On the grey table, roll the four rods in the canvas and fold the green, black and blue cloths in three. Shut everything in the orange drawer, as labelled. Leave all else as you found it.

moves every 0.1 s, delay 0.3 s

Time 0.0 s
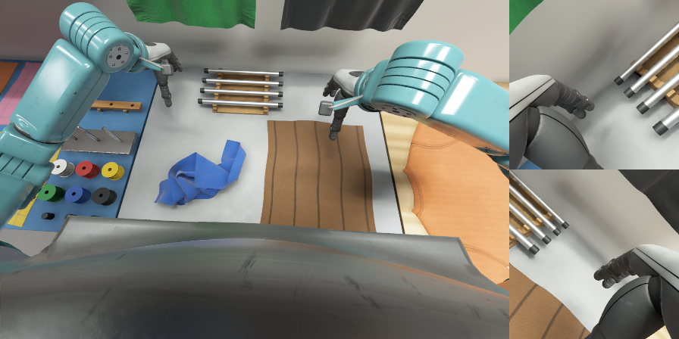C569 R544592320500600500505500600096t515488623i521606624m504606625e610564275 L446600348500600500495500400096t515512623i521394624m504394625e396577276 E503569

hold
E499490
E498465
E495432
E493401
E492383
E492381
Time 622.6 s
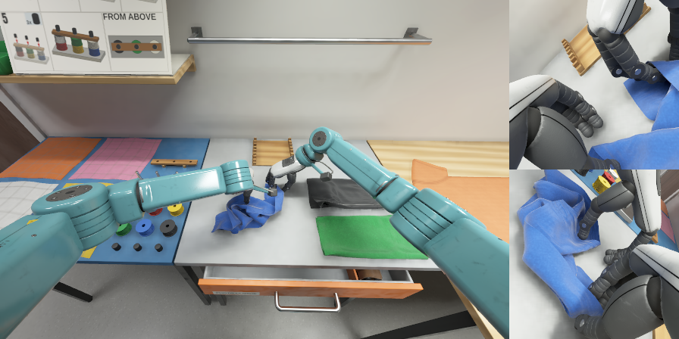C545 R522628355500600500401500510007t516537623i521558624m504562624e575573291 L494628350500600501498501400040t515481624i521425625m504426626e427571293 E500545

Rt501508497i500494498
R501500500m500497499
Rt501509497i500494498
hold
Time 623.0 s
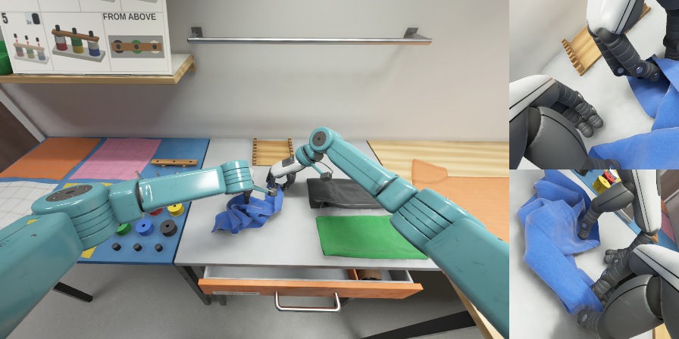C545 R522628355500600500401500510000t516541622i521555624m504558624e575573291 L494628350500600501498501400040t515481624i521425625m504426626e427571293 E500545

hold
Ri499493498
hold
Rm500497499
Rt501510496i500493497
hold
Lt500501500
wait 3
R499500500
hold
R500500500
hold
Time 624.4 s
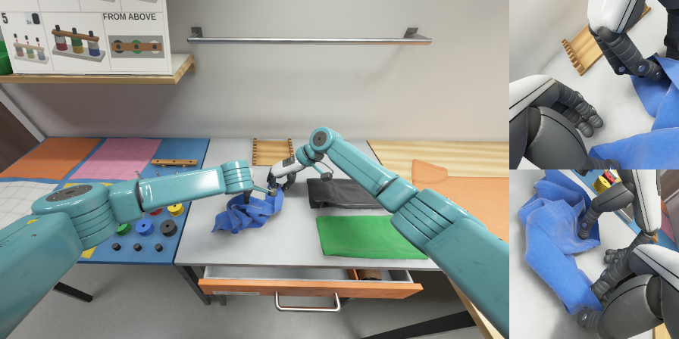C545 R522628355500600500401500510000t516541623i521555624m504557624e575573291 L494628350500600501498501400040t515481624i521425625m504426626e427571293 E500545

hold
L500502500
Lt500498500i500502500m500502500
Lt500497500i500501500
L500503500t501492499i500504500m500503499
Lt500499500i500501500m500501500
Lt501494499i500504499m500503499
Lt500500501i500501500m500501500
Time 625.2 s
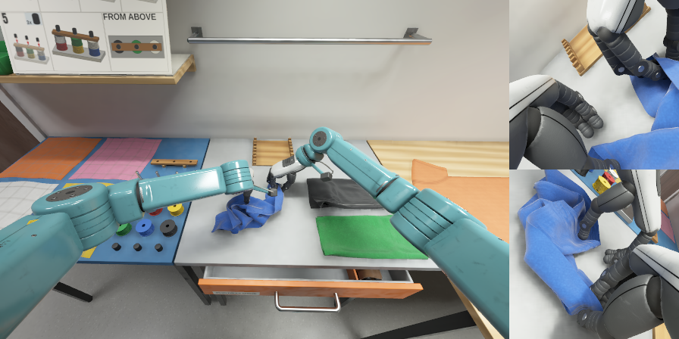C545 R522627355500600500401500510000t516541623i521555624m504557624e575573291 L494628350500600501498501400038t515480624i521427625m504427626e427571293 E500545

L500503500t500497500i500501500
Lt501492499i500504500m500502500
Lt500498500i500502500
Lt500497500m500501500
Lt500501501i500500501m500501501
Lm500500501
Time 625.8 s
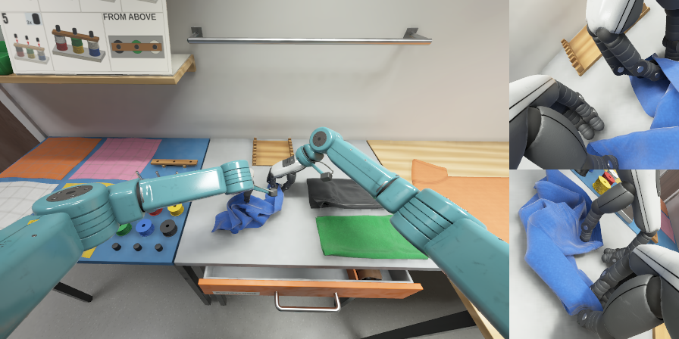C545 R522627355500600500401500510000t516541623i521555624m504557624e575573291 L495628350500600501498501400030t515475624i521431625m504430625e428571293 E500545

Lt500494499i500504499m500503499
Lt500499500i500502500m500501500
Lt500495499i500504499m500503499
Lt501491498i500506499m500504499
Lt501487496i500509497m500505498
Lt501489497m500504499
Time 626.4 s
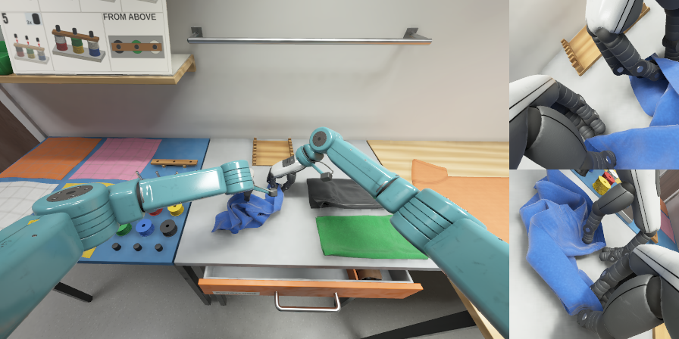C545 R522627355500600500401500510000t516541623i521555624m504557624e575573291 L495628350500600501498501400022t515470624i521434625m504433625e428571293 E500545

L499502500t501493498i499505499m500503499
L500502500
Lt500497500m500502500
L500502500i500503499m500502500
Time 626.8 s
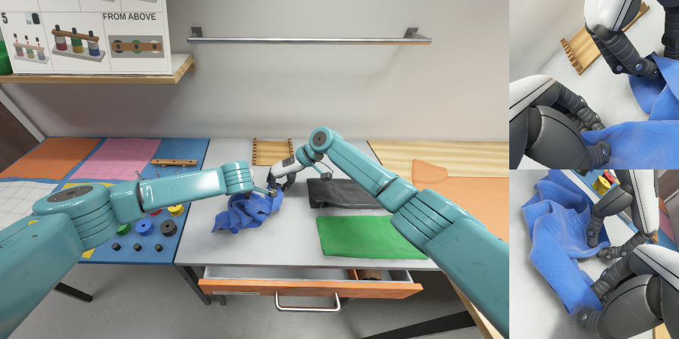C545 R522627354500600500401500510000t516541623i521555624m504557624e575573291 L495629350500600501498501400005t516460621i521442623m504438624e428571293 E500545

L500503500t500496499i500504499m500503500
Lt500496499
Lt500495499i500505499m500503500
hold
Li500506499
Lt501494498m500502499
Li500507498m500503500
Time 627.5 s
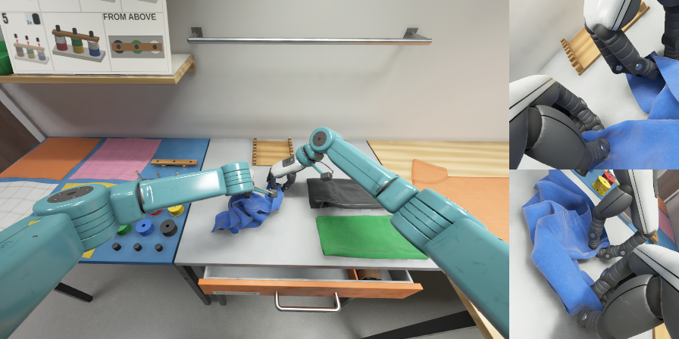C545 R522627355500600500401500510000t516541623i521555624m504557624e575573291 L495629350500600502498502400000t516458621i521443624m504442624e428571293 E500545

Lt501493498
L499503500
Lt500492497m500502499
Li499508497m500503499
L500504500
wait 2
R500497500500501500500 L499500500
R500494500499502500500 L499497500499499500500
R500492500499502500500 L500494500t501491497
R500491500500502500500 L500492500499500500500
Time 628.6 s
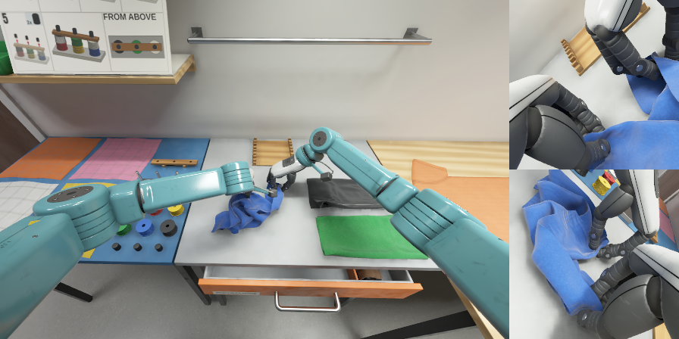C545 R522627355500600500401500511000t516541623i521555624m504557624e575573291 L495628350500600502498502400000t516458622i520444624m504445624e428571293 E500545

R500491500500502500500 L499491500
R500490500500503500500 L498491501
R499488500500507501500 L497490501
R499486500500510501500 L495489500501500501500
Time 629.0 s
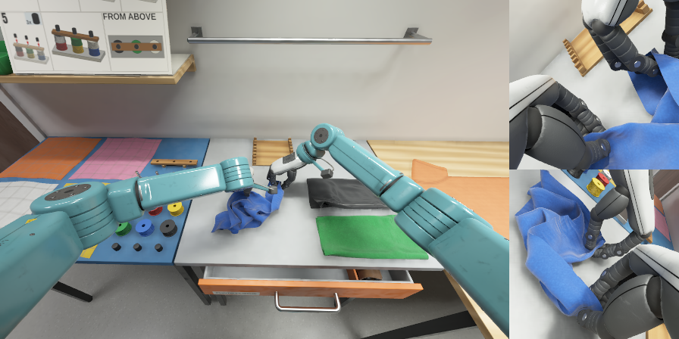C545 R522624354500600500401500514000t516541623i521555624m504557624e577573291 L494626350500600500499500400000t516458622i520444624m504445624e427570294 E500545

R500484499501512501500 L494488500
R500483499501512502500 L494487501501500500500
R500483500501512502500e514496497 L494487501501500500500
R499483500500512501500 L493487501502500500500
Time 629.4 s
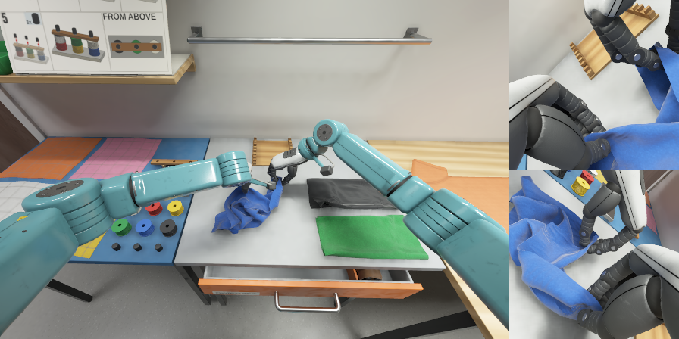C545 R522618354499600500403499525000t516541623i521555624m504557624e580573290 L493621350499600501499501400000t516458622i520443624m504445624e426568294 E500545

R499482500500512502500 L493487501
R500482500501512502500 L493487501501500500500
R500482500501512501500 L493487501501500500500
R500482500500512501500 L493487501502500500500e492491501
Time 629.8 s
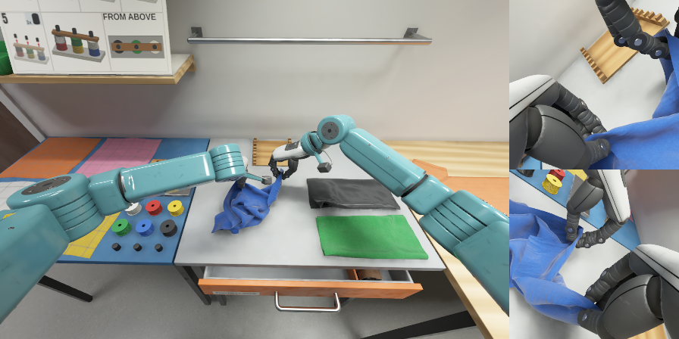C545 R521611354497600501409497542000t516541623i521555624m504557624e586571288 L490616350500600503499503400000t516458622i520443624m504445624e422566294 E500545

R499482500500512502500 L493487501
R499482500501512502500 L493486502501500500500
R498481501502512501500 L493485503502500500500
R498480502502511501500 L492485503503500500500
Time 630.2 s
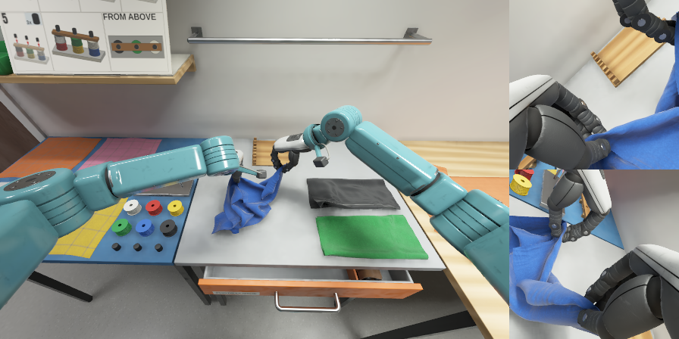C545 R521603354495600503419495558000t515541622i521555624m504557624e590570288 L487610351500600506499506400000t516458622i520443624m504445624e419563294 E500545

R497479503502511501500 L492485504
R497479503502512501500 L493484505502500500500
R496479503502512501500 L493483505503500500500
R496478504502511502500 L493483505503500500500
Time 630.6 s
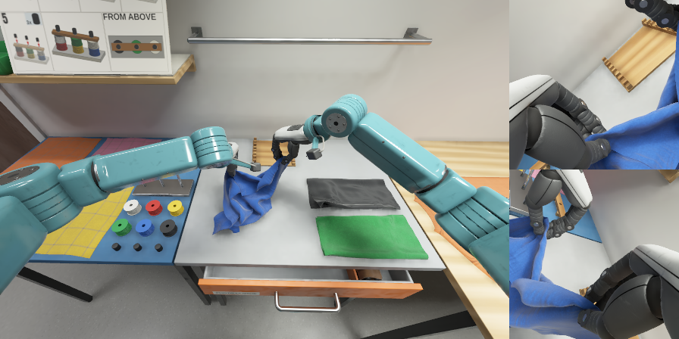C545 R521594355494600507430491571000t515541622i521555624m504558624e591568288 L484604352500600509498509400000t516458622i520443624m504445624e416560294 E500545

R496478504503511502500 L492484505503500500500
R496479503503512501500 L492484505503500500500
R496478503502512501500 L492483505503500500500
R496478503502511501500 L493483505502500500500e494489500
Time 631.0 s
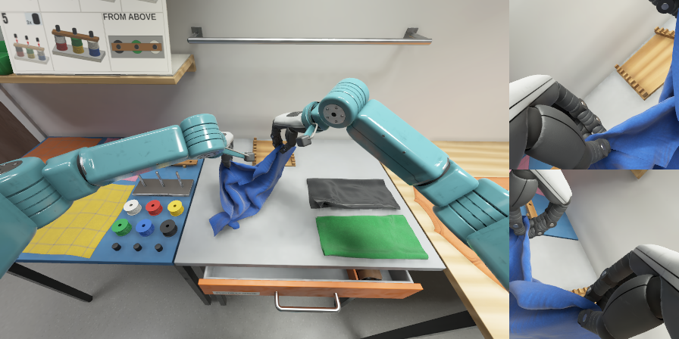C545 R519585357493599511444487582000t515541622i521555624m504558624e590566290 L480596355500599513498513401000t516458622i520443624m504445624e413558294 E500545

R496479503502511501500 L493484505502500500500
R496479504503512501500 L492484505503500500500
R496479504503512501500 L492484505503500500500
R496480503502511501500 L493484505
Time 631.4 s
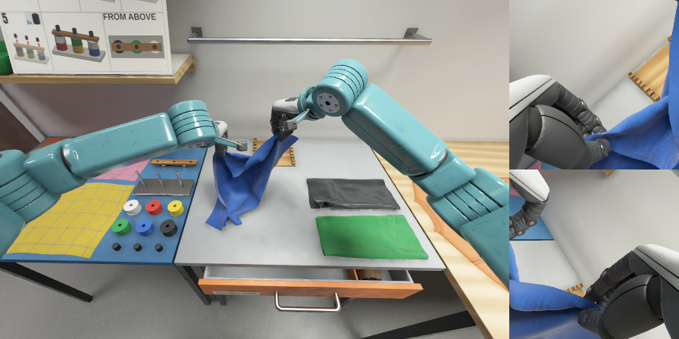C545 R517575358494599515459483590000t515542622i521555624m504557624e586563292 L477589357500599516499516401000t516458622i520443624m504445624e410554294 E500545

R498487502501507501500t501509497 L496490503501500500500
hold
R500500500
Rm500498500
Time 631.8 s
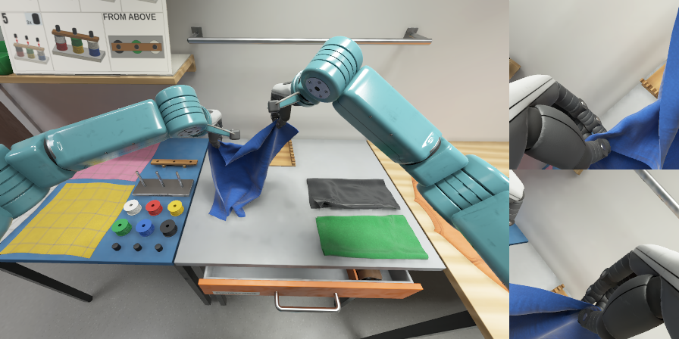C545 R516566360495598520475480595000t515542622i521555624m504556623e581559295 L474582359500598520498520402000t516458622i520443624m504445624e408551293 E500545

L500500500
hold
Rt501509496i499492497
hold
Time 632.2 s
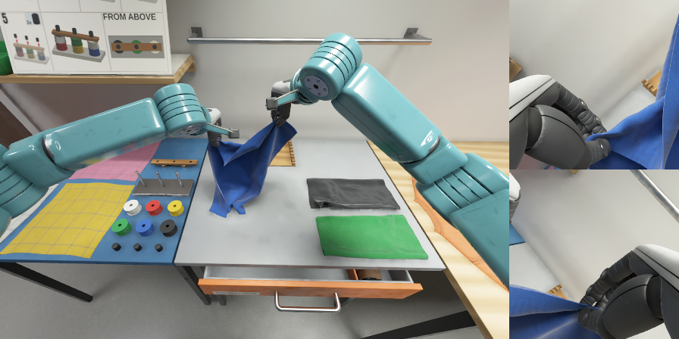C545 R516566360495598520476480595000t515542622i521555624m504556624e581558296 L474582359500598520498520402000t516458622i520443624m504445624e408551293 E500545

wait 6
R500493502501502500500 L498494503502500500500
R499486505503503500500e497489504 L497488506503500500500
R499483506503504500500 L496484506503500500500
R499484505503504501500 L496484506503500500500
R499484505503504501500 L496485507503500500500
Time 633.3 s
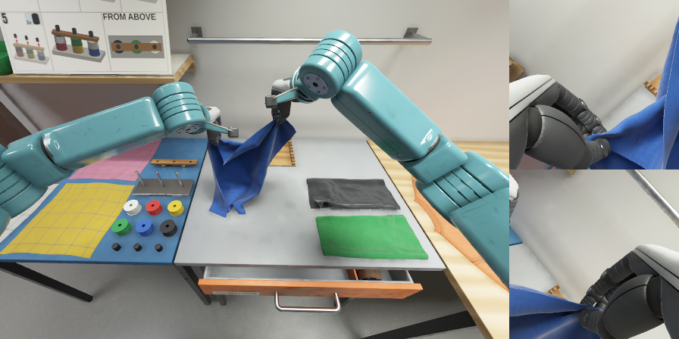C545 R516564361495598521478478595000t515542622i520555624m504555624e580557296 L473580360500598522498522402000t516458622i520443624m504445624e407550293 E500545

R499484505503505500500 L496485507503500500500
R499484506503505500500 L496485506503500500500
R499484505503504500500 L495485506503500500500
R500483505503504500500 L495485507503500500500e498491500
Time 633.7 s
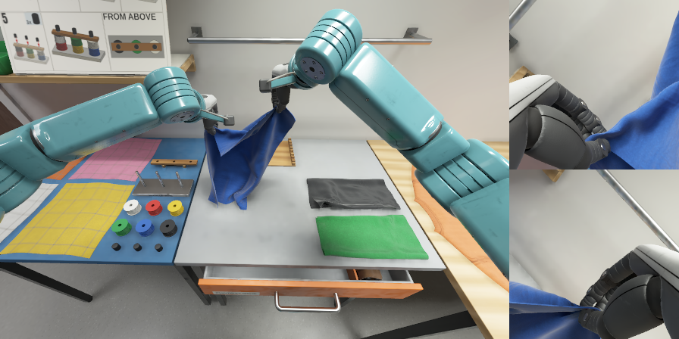C545 R515557363496597526484474595000t515542622i520555624m504555624e578553297 L472574363500597526498526403000t516458622i520443624m504445624e407548293 E500545

R499484506503504501500 L496485507503499500500
R498484506504504501500 L496485506504499500500
R499484505503505500500 L497485506504500500500
R499483505503505500500 L496485507503500500500
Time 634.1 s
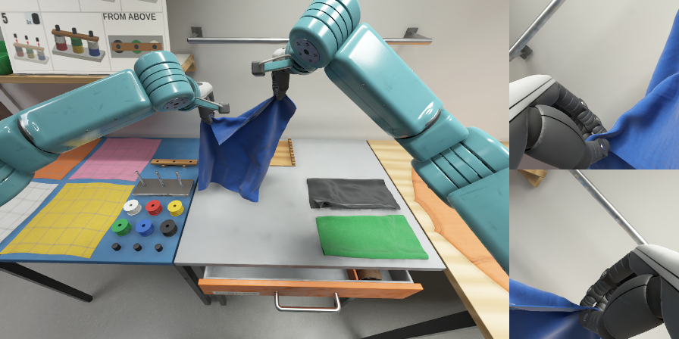C545 R515550366498595530490470595000t515542622i520555624m504555624e575549299 L470567366500595530499530405000t516458622i520443624m504445624e406545293 E500545

R499483506503504500500 L496485507503500500500
R499484506503504500500 L496485506503500500500
R499485505503504501500 L496486506503500500500
R499491503 L498492504
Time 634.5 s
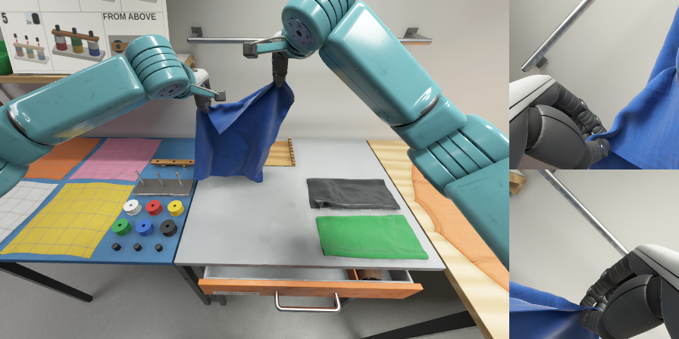C545 R515543369499594534497466594000t515542622i520555624m504555624e572545300 L468560369500594535499535406000t516458622i520443624m504445624e406542294 E500545

R500497501501501500500 L499497501
hold
hold
hold
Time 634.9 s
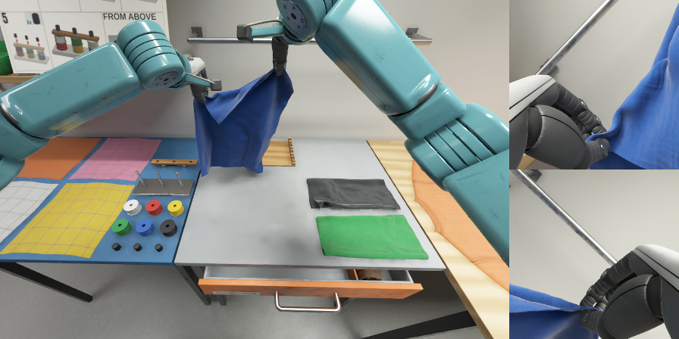C545 R514538370500593537501463593000t515542622i520555624m504555624e569541301 L467556371500593538499538407000t516458622i520443624m504445624e406541294 E500545

hold
hold
hold
hold
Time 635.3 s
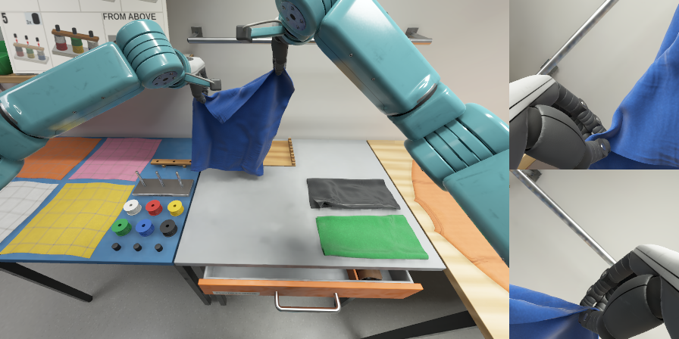C545 R514538370500593538501462593000t515542622i520555624m504555624e569541301 L467556371500593538499538407000t516458622i520443624m504445624e406541294 E500545

hold
hold
hold
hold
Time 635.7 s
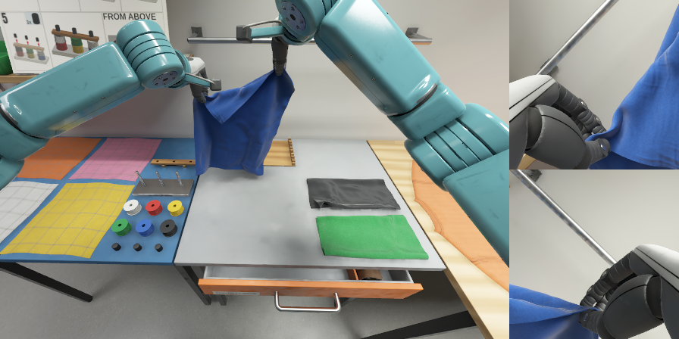C545 R514538370500593538501462593000t515542622i520555624m504555624e569541301 L467556371500593538499538407000t516458622i520443624m504445624e406541294 E500545

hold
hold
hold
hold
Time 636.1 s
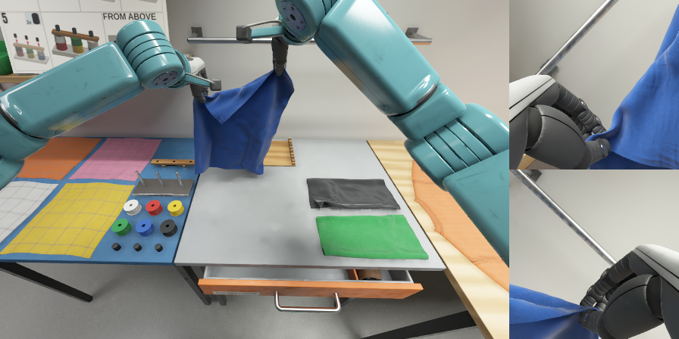C545 R514538370500593538501462593000t515542622i520555624m504555624e569541301 L467556371500593538499538407000t516458622i520443624m504445624e406541294 E500545

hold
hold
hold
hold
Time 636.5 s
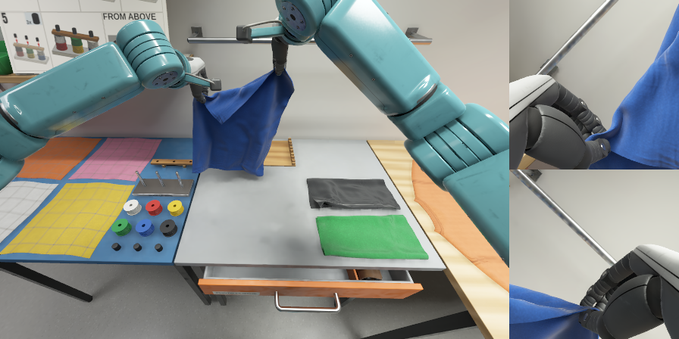C545 R514538370500593538501462593000t515542622i520555624m504555624e569541301 L467556371500593538499538407000t516458622i520443624m504445624e406541294 E500545

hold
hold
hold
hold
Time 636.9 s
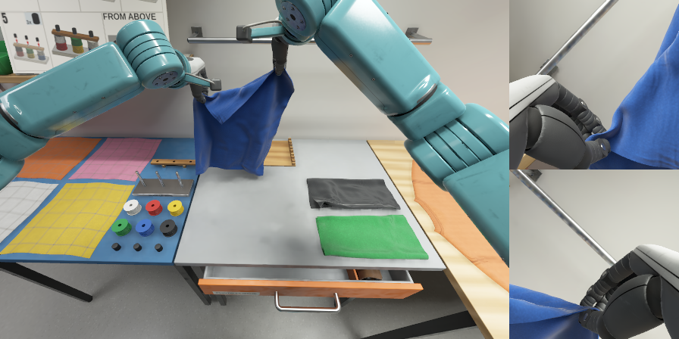C545 R514538370500593538501462593000t515542622i520555624m504555624e569541301 L467556371500593538499538407000t516458622i520443624m504445624e406541294 E500545

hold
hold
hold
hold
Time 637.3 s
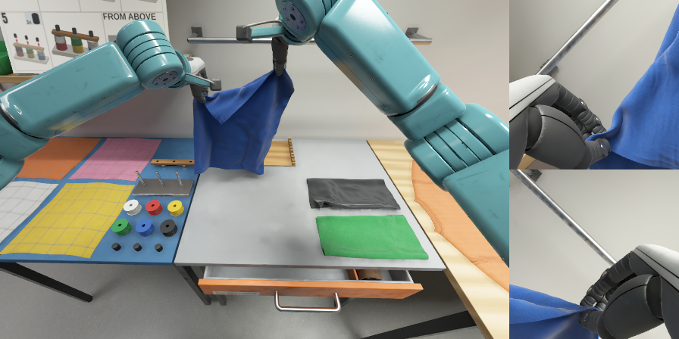C545 R514538370500593538501462593000t515542622i520555624m504555624e569541301 L467556371500593538499538407000t516458622i520443624m504445624e406541294 E500545

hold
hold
R500500503 L501503503
R499499506501500500500 L502507506501501500500
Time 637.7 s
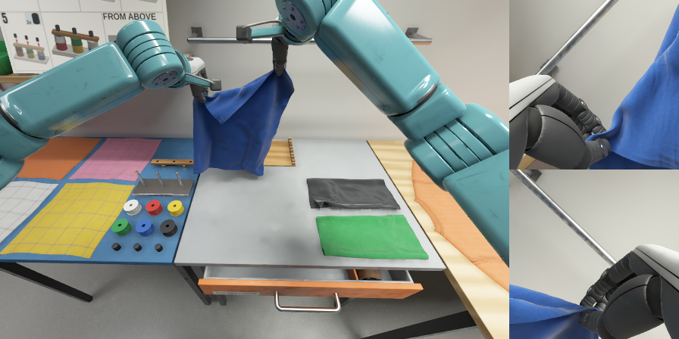C545 R514538370500593538501462593000t515542622i520555624m504555624e569541301 L467556371500593538499538407000t516458622i520443624m504445624e406541294 E500545

R498499508 L502509508
R498499508501500500500 L502508508501500500500
R498499507502500500500 L502508508502500500500
R499500507 L502508507
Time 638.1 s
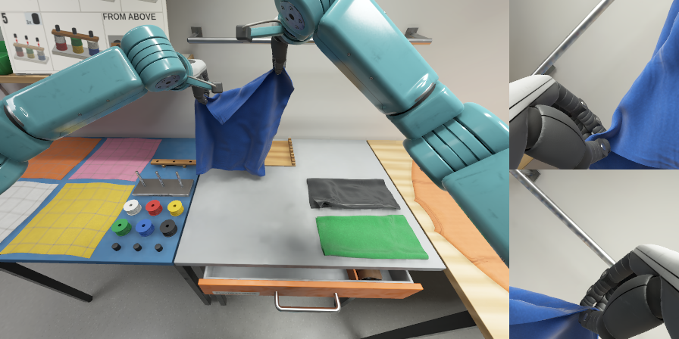C545 R514538372500592538501462592000t515542622i520555624m504555624e569541301 L467558373500592538498538408000t516458622i520443624m504445624e406541294 E500545

R498500506501500500500 L502507506
R499500505501500500500 L502506505501500499500
R499501504 L501506503
R499503502 L500505502
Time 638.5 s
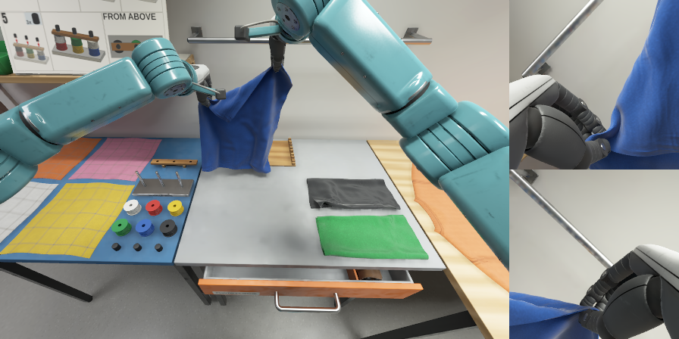C545 R513537375501592540501460592000t515542622i520555624m504555624e567540301 L468561376500592540498540408000t516458622i520443624m504445624e408544294 E500545

R500504499 L500505500e498499499
R500505497 L500505497
R500506495499500500500 L500505494499500500500
R500507493498500500500 L499507493
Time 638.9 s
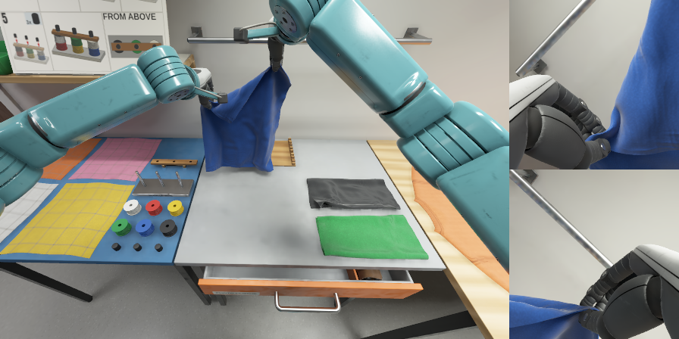C545 R513538377501591541501459591000t515542622i520555624m504555624e566541301 L469563377501591541499541409000t516458622i520443624m504445624e409545295 E500545

R500508491498500500500 L499508492498500500500
R500508489498500500500e506503499 L500508490498500500500
R501508489497500500500 L500508488497500500500
R500508488497500500500 L500509487497500501500
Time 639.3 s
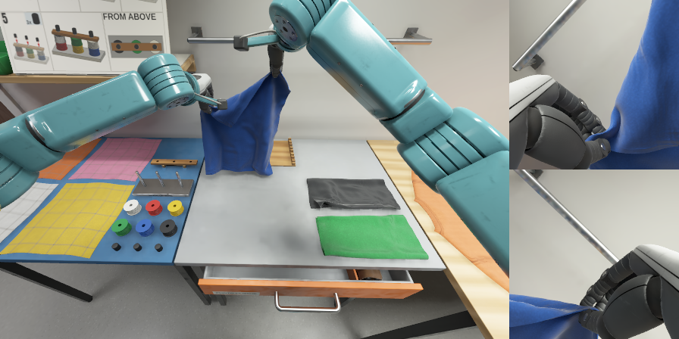C545 R513541374500592539501461592000t515542622i520555624m504555624e567542301 L469566375501592540499540408000t516458622i520443624m504445624e407545294 E500545

R500509487497500500500 L500509488497500501500
R500509487497500500500 L500509487496500500500
R500509487496500500500 L500509486496500500500
R500509487496500500500 L499509487496500500500
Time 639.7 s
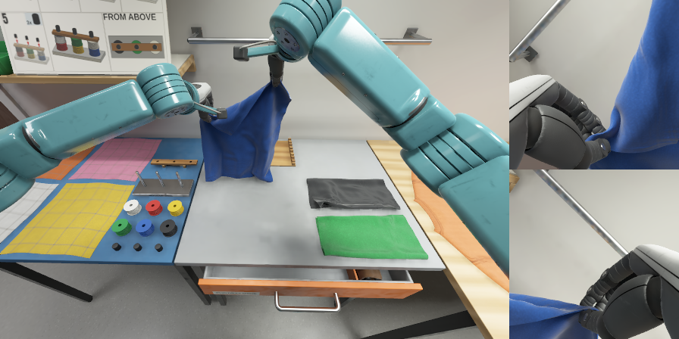C545 R513545369500593536501464593000t515542622i520555624m504555624e570544300 L469570370500593536498536407000t516458622i520443624m504445624e405547293 E500545

R500509487496500500500 L499510487496500500500
R500509487496500500500 L500510487497500500500
R499510487497500500500 L500510487497500500500
R499511488497500500500 L500510488497500500500
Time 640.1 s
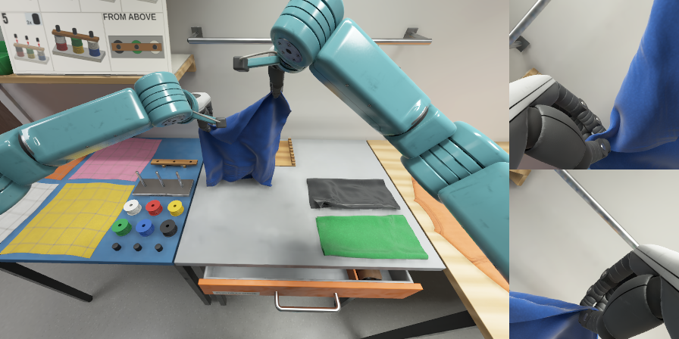C545 R513549363500595531501469595000t515542622i520555624m504555624e571547300 L468574364501595531498531405000t516458622i520443624m504445624e404548292 E500545

R500511488497500500500 L500511489497500500500
R501511488497500500500 L500512488497500500500
R500512488497500500500 L500512488497500500500e496501498
R500511489497500500500 L500511489497500500500
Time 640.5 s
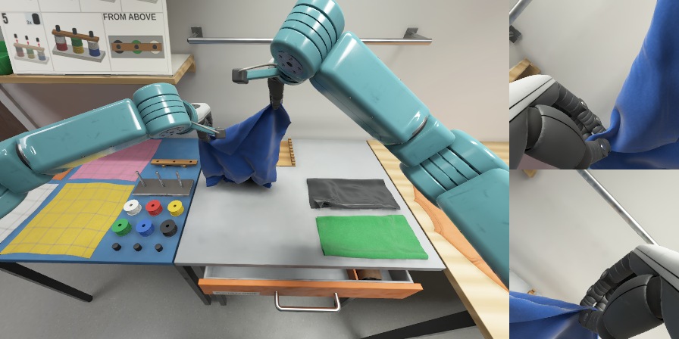C545 R513553357500596527501473596000t515542622i520555624m504555624e572550299 L468578358501596527498527404000t516458622i520443624m504445624e402550290 E500545

R500507494 L500506494
L500502498
hold
hold
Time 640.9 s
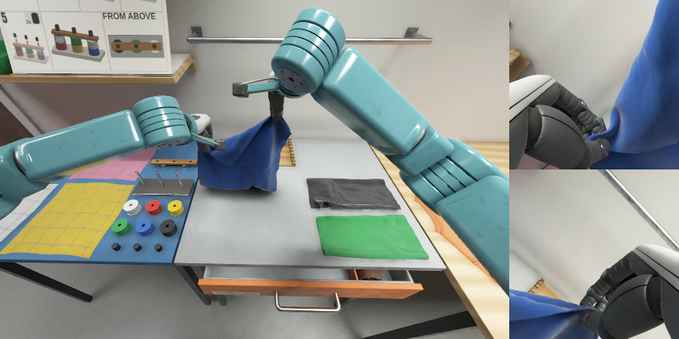C545 R513558352500597523501477597000t515542622i520555624m504555624e573553299 L468583353501597523498523403000t516458622i520443624m504445624e400551289 E500545

hold
hold
hold
hold
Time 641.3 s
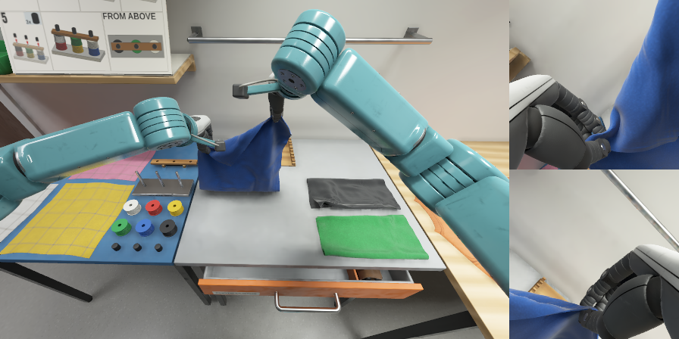C545 R513558352500597523501477597000t515542622i520555624m504555624e573554298 L468583353501597523498523403000t516458622i520443624m504445624e400552289 E500545

hold
hold
hold
hold
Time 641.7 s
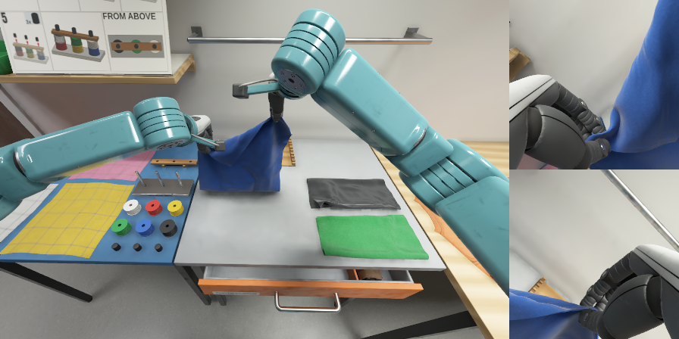C545 R513558352500597523501477597000t515542622i520555624m504555624e573554298 L468583353501597523498523403000t516458622i520443624m504445624e400552289 E500545

hold
R500505494498500500500 L500505495499500500500
R500509489497500500500e503501499 L500509489498500500500
R501511488497500500500e504504498 L500511487497500500500
R501511488498500499500 L501512487497500500500
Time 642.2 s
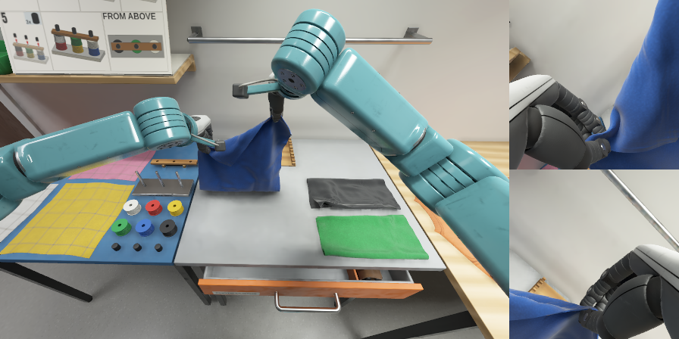C545 R513558352500597522501478597000t515542622i520555624m504555624e573554298 L468583353501597522498522403000t516458622i520443624m504445624e400552289 E500545

R501512488497500500500 L501512488497500501500
R501511488497500500500t502509497 L500511488497500501500
R501511487497500500500 L500511488497500500500
R500511487497500500500e505501499 L501512487497500500500
